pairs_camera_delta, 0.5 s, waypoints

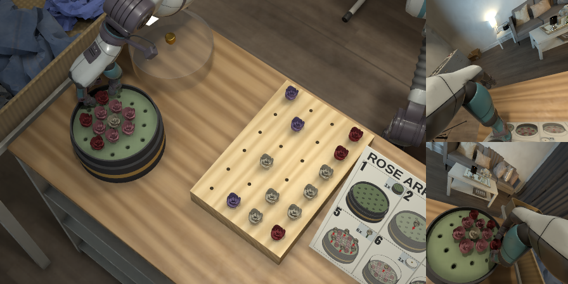R -258 -109 1545, 3 46 89, -89 42 -19, 18, tips 22 30 153, 23 83 155, 9 55 79. L 417 257 1143, 3 45 89, 30 -85 43, 119, tips 21 13 152, 30 -130 154, 6 -130 154. Camera 1441, -3 -45 -89

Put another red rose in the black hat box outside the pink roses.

R: position x=+0 y=-10 z=-21 rotation rx=+0.2 ry=+0.0 rz=+0.1 grip=+11 thumb thumb_x=+0 thumb_y=-6 thumb_z=+0 index index_x=-1 index_y=+8 index_z=+0 middle middle_x=+0 middle_y=-1 middle_z=+9 | L: position x=+0 y=+0 z=+0
